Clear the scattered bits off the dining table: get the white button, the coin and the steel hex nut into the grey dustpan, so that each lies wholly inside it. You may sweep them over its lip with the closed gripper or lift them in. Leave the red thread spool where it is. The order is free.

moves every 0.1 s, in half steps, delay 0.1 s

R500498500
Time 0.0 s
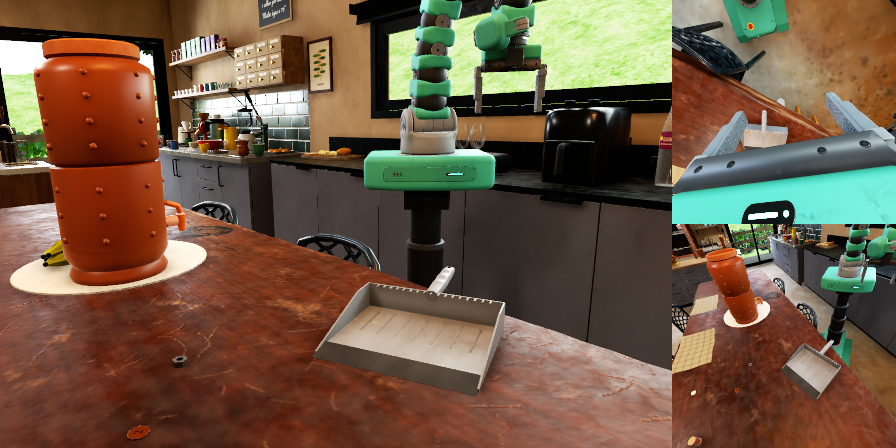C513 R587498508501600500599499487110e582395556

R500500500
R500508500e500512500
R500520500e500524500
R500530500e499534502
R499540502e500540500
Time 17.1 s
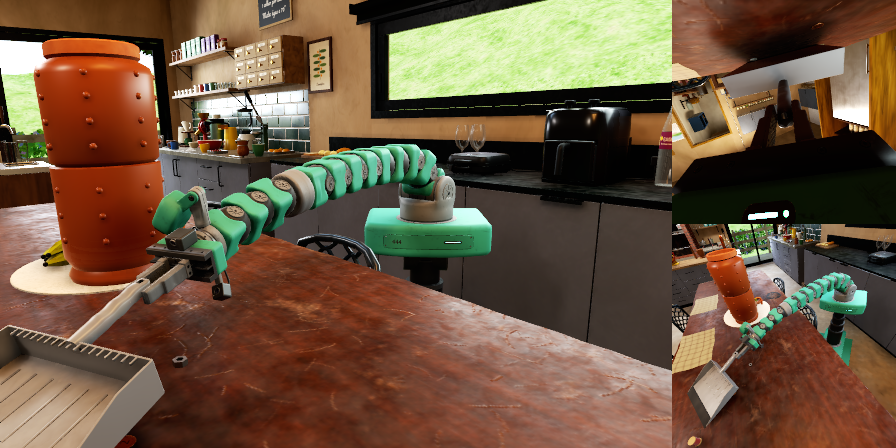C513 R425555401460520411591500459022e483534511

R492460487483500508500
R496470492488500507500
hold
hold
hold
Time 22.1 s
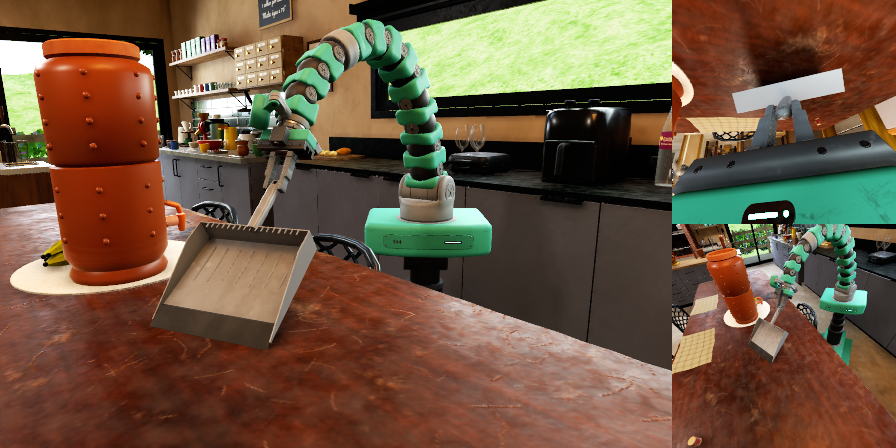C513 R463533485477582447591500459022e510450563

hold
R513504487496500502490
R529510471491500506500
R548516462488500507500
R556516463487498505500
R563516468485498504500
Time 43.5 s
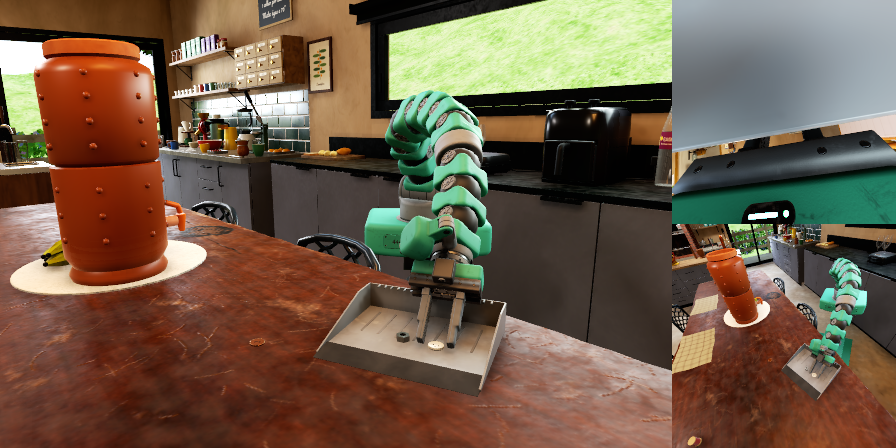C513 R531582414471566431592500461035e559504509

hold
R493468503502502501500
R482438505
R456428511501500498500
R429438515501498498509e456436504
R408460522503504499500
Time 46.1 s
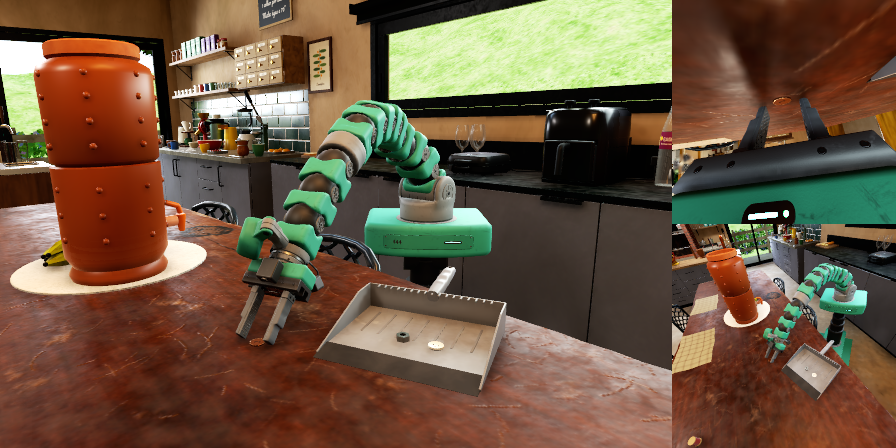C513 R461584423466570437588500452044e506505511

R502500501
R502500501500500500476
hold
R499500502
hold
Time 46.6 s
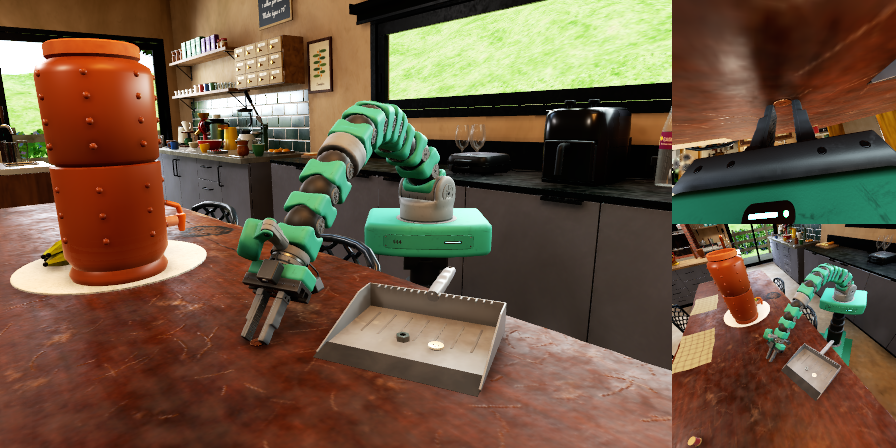C513 R461584423466569437588500452023e507505511

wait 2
R509476501
R522450503
R548436504502498501500
R573446503504498498500
R593458503507494497500
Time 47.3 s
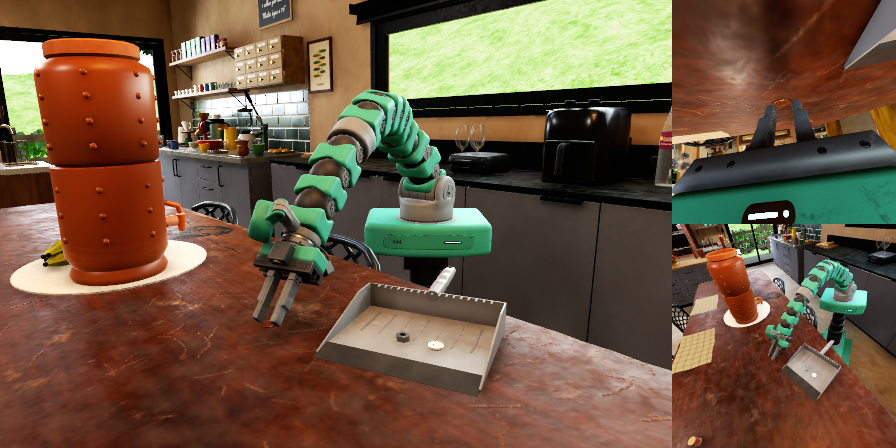C513 R470574423467570437588500453023e515496511

R600470505507490497500
R605482506508486496500
R603482505508486496500
R596486505507482497500
R587488504506476499500
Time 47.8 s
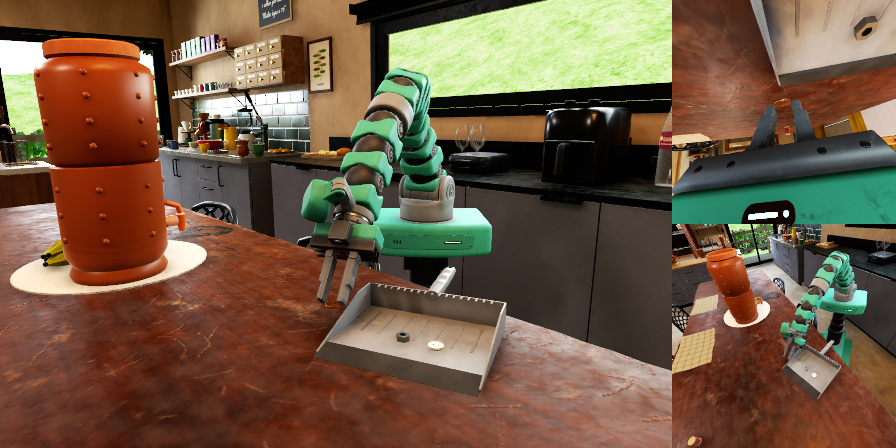C513 R497569425476575438593500464023e532485512

R569486501504474498500
R554490503502476497500
R529496503501484498500
hold
hold
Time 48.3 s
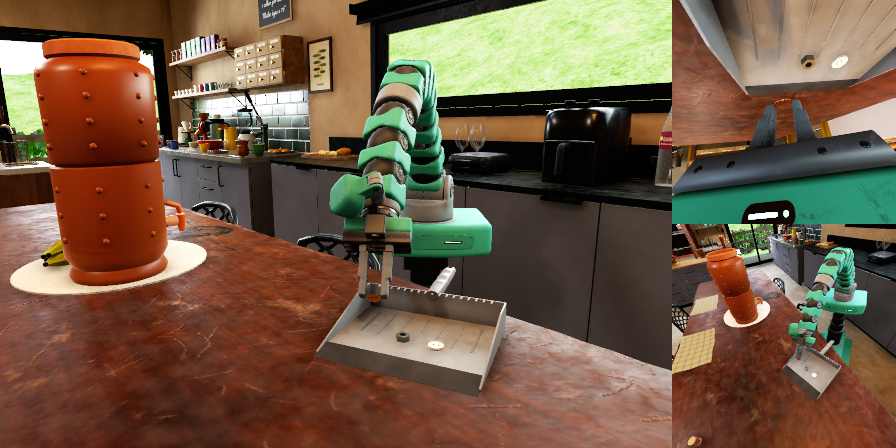C513 R508567425487576436598500480023e532481514

R500496500
R500500500
R500520500
R498540499
R498552499
R498552499
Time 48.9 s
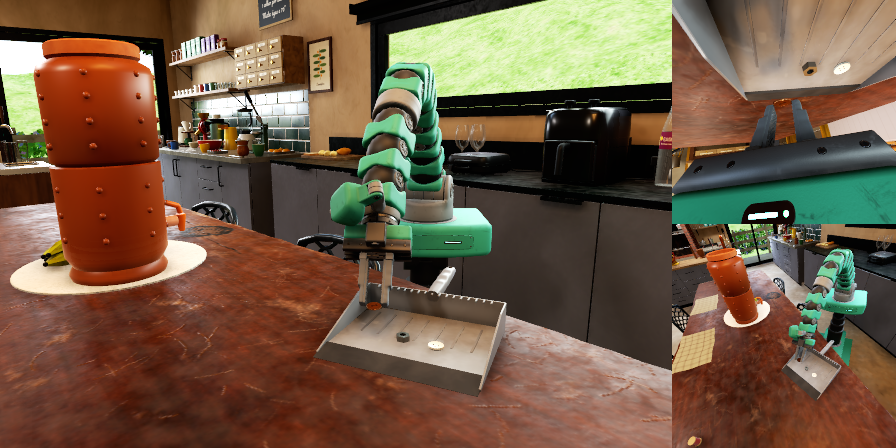C513 R508573425487576436598500480023e531486511

R500544500
R497532501
R499514502
R502504501500500500512
hold
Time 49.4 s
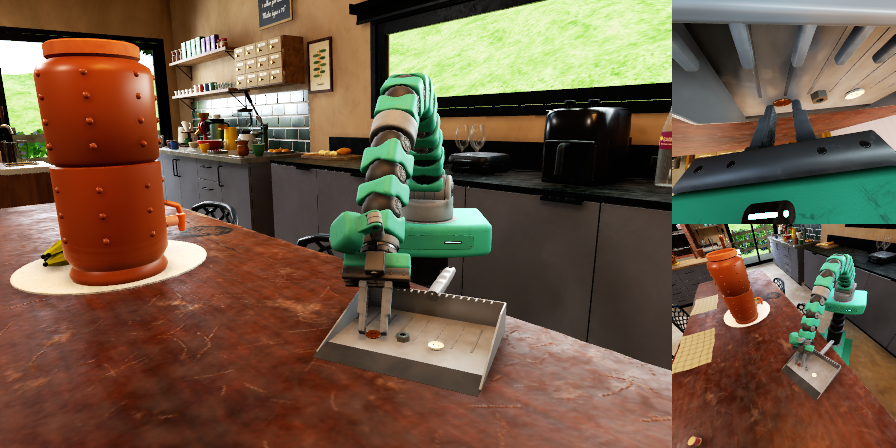C513 R508583425487576436598500480023e529491509

hold
hold
hold
hold
R499468502
R501436503500500500540
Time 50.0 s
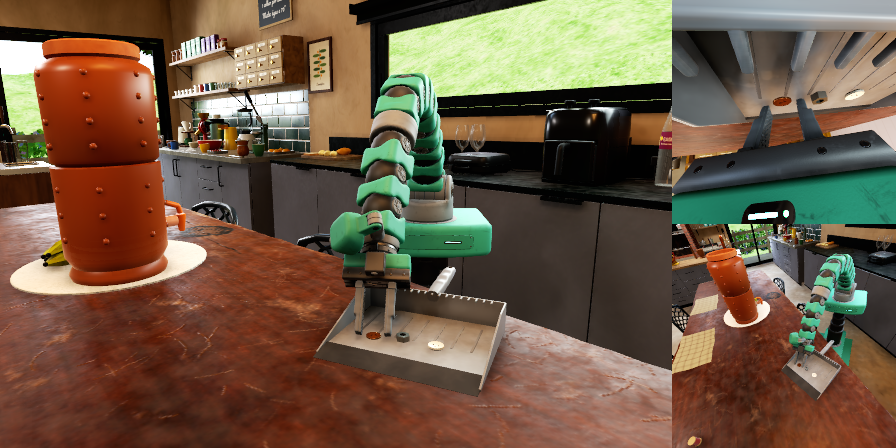C513 R508581425487576437598500480035e530490510

R501408506500500500540
R503398509500500500540
R508394524500500500540
R512402539500500500534
R515426546
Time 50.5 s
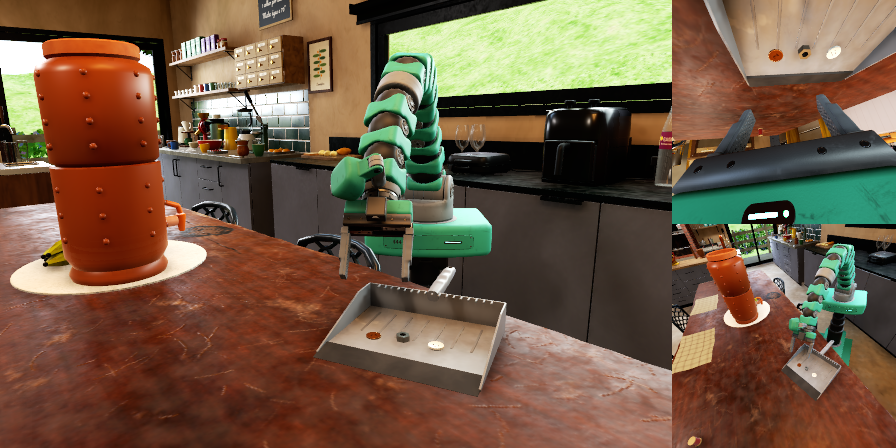C513 R509556430487576436598500480110e535472519

R516448545
R509476530
hold
hold
hold
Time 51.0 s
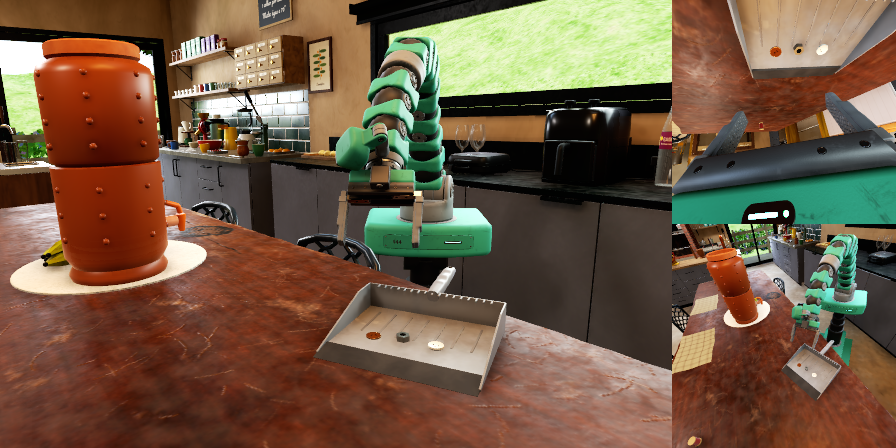C513 R511549435487576436598500480110e537466525

hold
hold
hold
hold
hold
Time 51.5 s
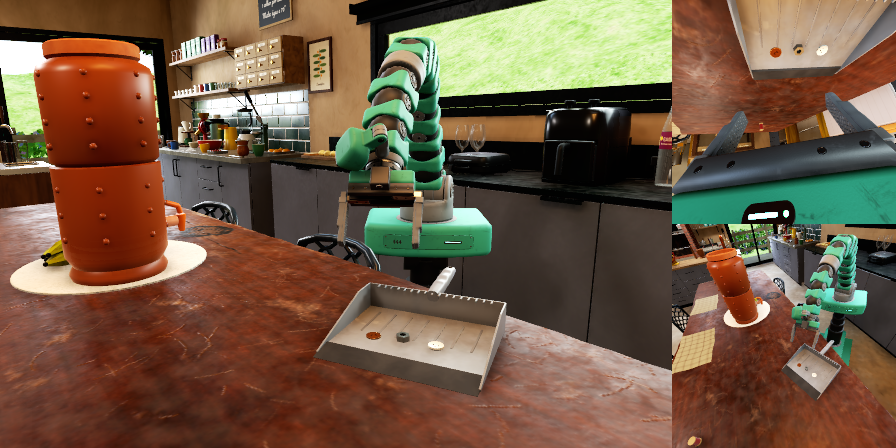C513 R511549435487576436598500480110e536466525

hold
hold
hold
hold
hold
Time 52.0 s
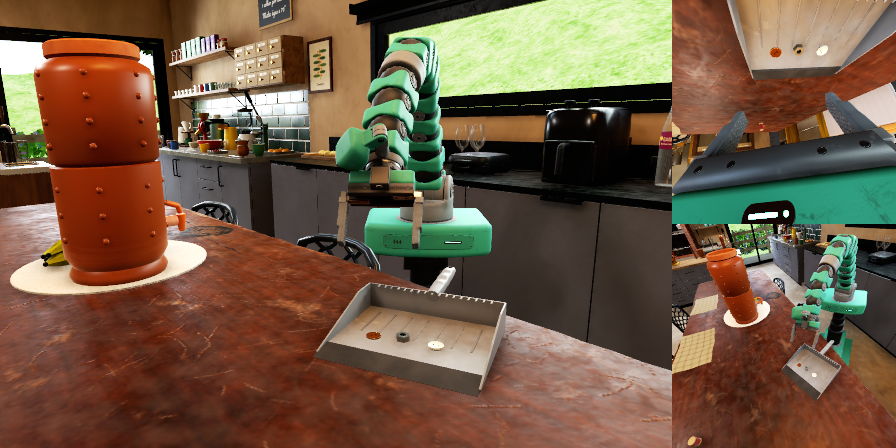C513 R511549435487576436598500480110e536466525

done
